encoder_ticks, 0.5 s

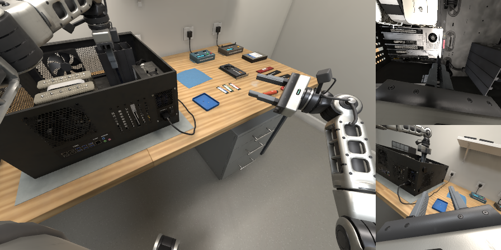R joints 35 15 -7 81 -83 69 -94, 568 -83 166, 32 95 0, 82 -28 51, 50. L joints 100 37 -90 33 -92 96 121, 589 431 170, 5 2 -100, 82 57 6, 8. Torso joints 345. Camera 118 20 409, 68 18 -72, 25 -97 0
2446,2217,1970,2974,1108,2829,983,50,3181,2470,1026,2424,1002,3145,3420,8,345

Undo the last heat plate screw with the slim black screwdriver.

2446,2217,1969,2974,1108,2829,983,50,3180,2452,1028,2387,1000,3141,2628,0,345
